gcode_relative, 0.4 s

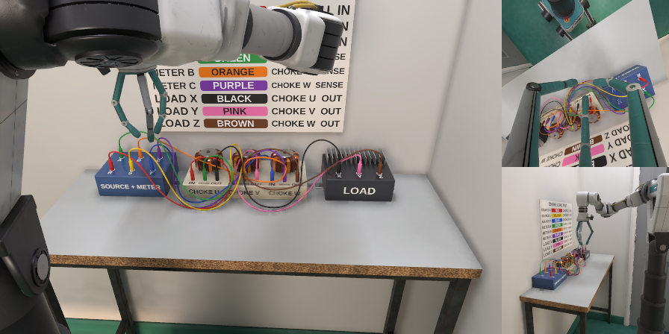R 441 -158 257, 0 1 -100, 95 30 0, 36, tips 0 -25 200, 21 12 199, -21 12 200. Base. Camera -383 -293 616, 86 -10 -50, -14 -99 -3

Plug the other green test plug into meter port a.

M2
